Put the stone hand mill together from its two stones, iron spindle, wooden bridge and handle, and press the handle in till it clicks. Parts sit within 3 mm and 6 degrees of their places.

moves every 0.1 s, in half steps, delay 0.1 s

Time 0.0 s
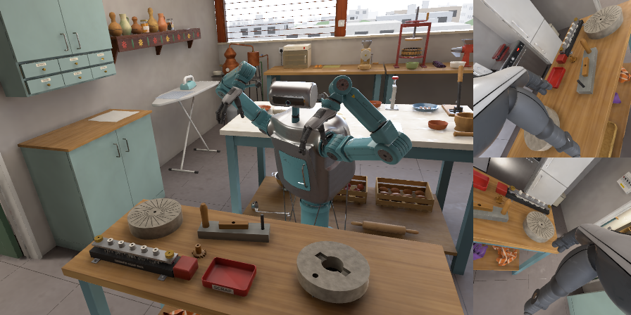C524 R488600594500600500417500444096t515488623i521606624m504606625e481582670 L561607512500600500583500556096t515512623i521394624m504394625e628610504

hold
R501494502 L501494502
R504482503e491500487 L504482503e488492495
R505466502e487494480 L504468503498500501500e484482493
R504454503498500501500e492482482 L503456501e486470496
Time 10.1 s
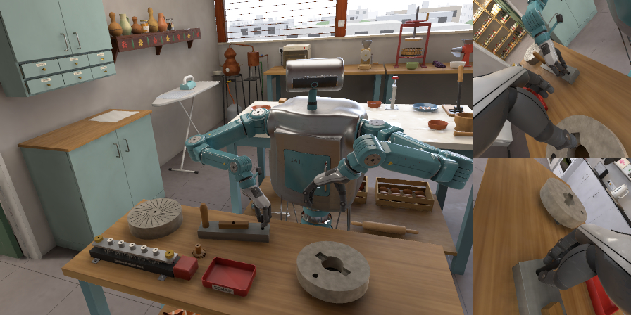C524 R511671494500600500553500415012t515533625i521559626m504560626e449623568 L558632456500600500588500453082t515502625i521404625m504404625e644607451

Rt500505500i500494500m500494500
Rt500500499i500498500m500494500
Rt500504498i500496498m500499499
Rt500507497i499495497
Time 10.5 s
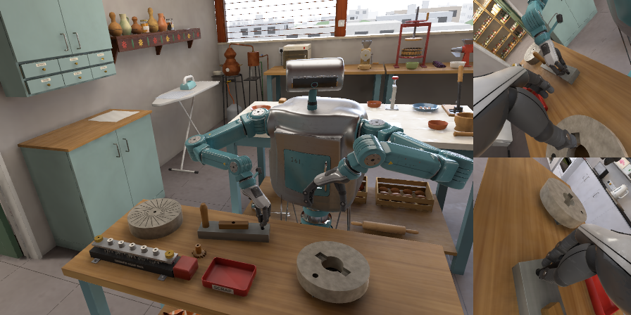C524 R511671494500600500553500415005t515535625i521555626m504555627e449623568 L558632456500600500588500453082t515502625i521404625m504404625e644607451

Rt500506499i500497499
Ri500498499
Rm500498499
hold
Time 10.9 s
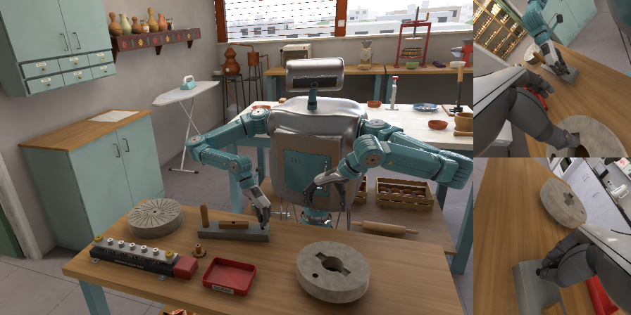C524 R511671494500600500553500415004t515536624i522554626m504556626e449623568 L558632456500600500588500453082t515502625i521404625m504404625e644607451

hold
R500486500
R500472500e495480496
R500458500e496472493
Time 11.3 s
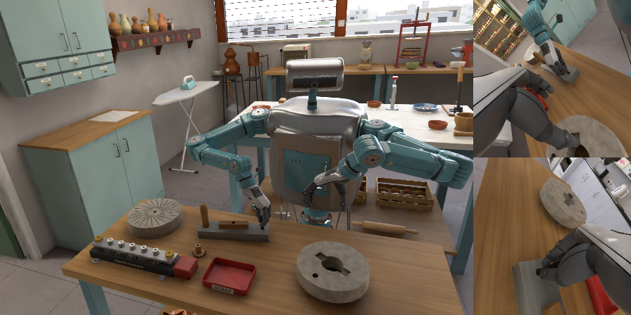C524 R511670494500600500553500415004t515536625i522554625m504556626e449623568 L558632456500600500588500453082t515502625i521404625m504404625e644607451

R500450500i499497499
R500454500t501505498
R500466500
R500482500i500496499
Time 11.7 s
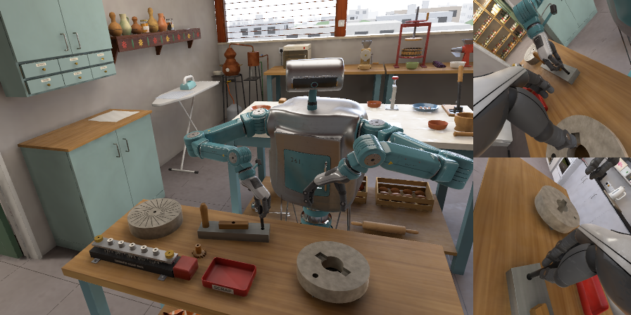C524 R511661494500600500553500415004t515537624i521554625m504556626e448617567 L558632456500600500588500453082t515502625i521404625m504404625e644607451

hold
hold
hold
R500484500500502500500
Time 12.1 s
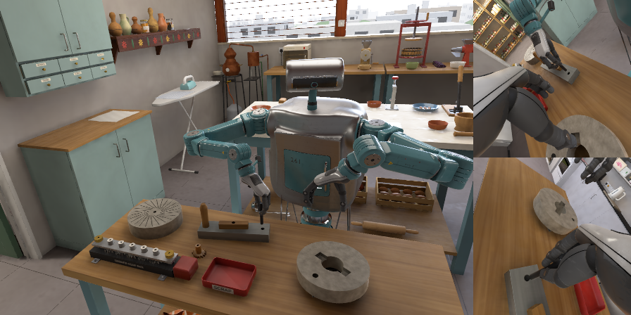C524 R511658494500600500553500415003t515537624i522554626m504556626e448616567 L558632456500600500588500453082t515502625i521404625m504404625e644607451

R500462500
R492436502500504500500
R481418506500504500500
R459414513500506500500
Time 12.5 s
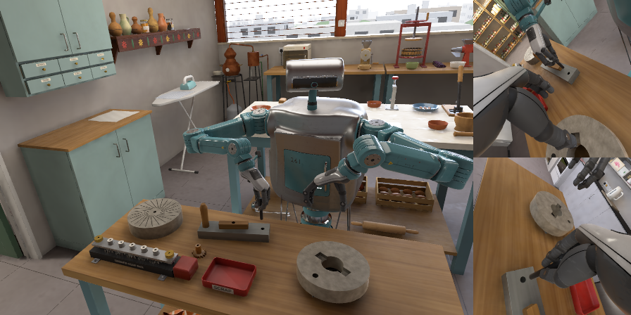C524 R510649495500600500551500414003t515537624i522554626m504556626e447610567 L558632456500600500588500453082t515502625i521404625m504404625e644607451

R437422519500508500500
R416446526501508502500
R403468531501506502500e489484575
R397486532500506500500e491492583
